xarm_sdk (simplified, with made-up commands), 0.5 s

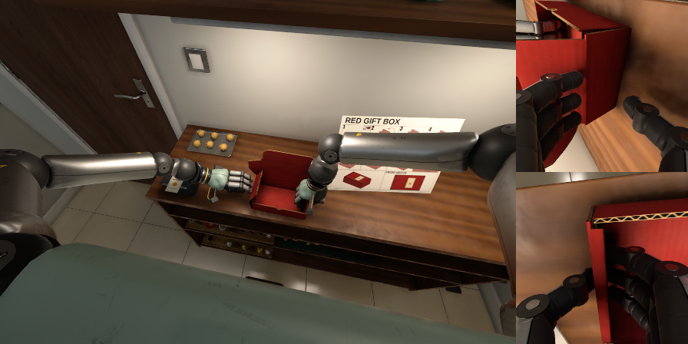R 485 -106 34, 6 0 -100, 2 100 0, 3, tips 0 -11 142, 23 10 145, 0 10 145, -23 10 145. L 488 137 57, 17 -83 -53, 1 54 -84, 41, tips 0 30 145, 23 -27 146, 0 -28 146, -23 -28 146. Base. Head 11 55. Camera 124 15 708, 56 11 -82, 19 -98 0
right.set_servo_cartesian([484.7, -105.8, 33.7, -179.8, 3.5, 178.6])
right.set_gripper_position(22)
right.move_thumb(0.0, -10.9, 142.2)
right.move_index(23.0, 10.5, 144.6)
right.move_middle(0.0, 10.1, 145.1)
right.move_ring(-23.0, 9.9, 145.2)
left.set_servo_cartesian([488.2, 137.2, 57.3, -122.0, 5.8, -172.1])
left.set_gripper_position(275)
left.move_thumb(0.0, 30.4, 145.3)
left.move_index(23.0, -26.8, 146.4)
left.move_middle(0.0, -28.1, 146.3)
left.move_ring(-23.0, -27.8, 146.5)
base.move(0.0, 0.0, 0.0)
head.move(10.9, 55.0)

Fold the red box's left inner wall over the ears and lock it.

right.set_servo_cartesian([483.6, -105.9, 26.9, -179.7, 3.2, 178.5])
right.set_gripper_position(0)
right.move_thumb(0.0, 13.4, 128.7)
right.move_index(23.0, 1.2, 141.1)
right.move_middle(0.0, -2.6, 140.2)
right.move_ring(-23.0, -3.7, 139.8)
left.set_servo_cartesian([488.3, 96.0, 64.0, -139.0, 3.3, -179.0])
left.set_gripper_position(276)
left.move_index(23.0, -29.4, 147.0)
left.move_middle(0.0, -28.4, 146.4)
left.move_ring(-23.0, -28.1, 146.5)
base.move(0.0, -0.1, 0.0)
head.move(10.8, 54.8)
